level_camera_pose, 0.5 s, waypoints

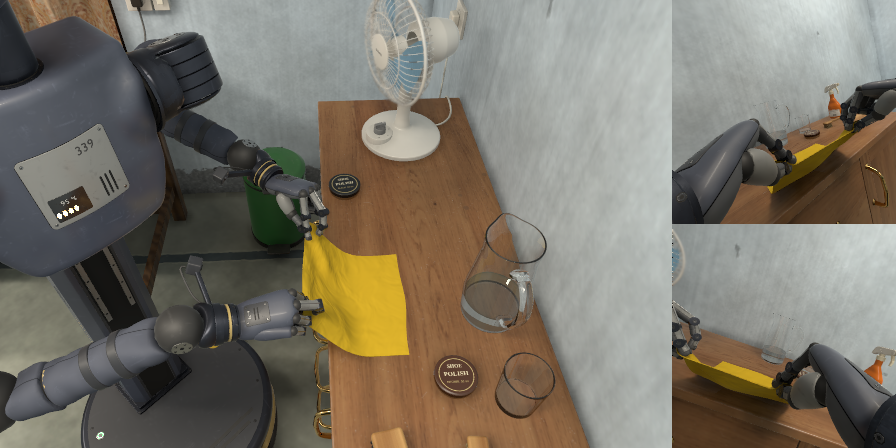R -50 760 499, 54 74 40, 82 -58 -3, 0, tips 12 44 124, 24 48 125, 6 61 124, -10 43 57, -22 42 52. L -50 760 677, 36 68 -64, -76 61 23, 0, tips 12 -42 124, 25 -47 125, 6 -62 124, -10 -43 57, -22 -42 52. Camera 859, 0 74 68, 100 0 0
R488690375554574540582442497000t500500500i500500500m500500500r500500500l500500500 L487690419536568436424561523000t500500500i500500500m500500500r500500500l500500500

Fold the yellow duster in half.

R493690374547578540586450497000t503509497i498495498m500501501 L492691419527574439418551526000t504490497i498505498m500501500l500500499
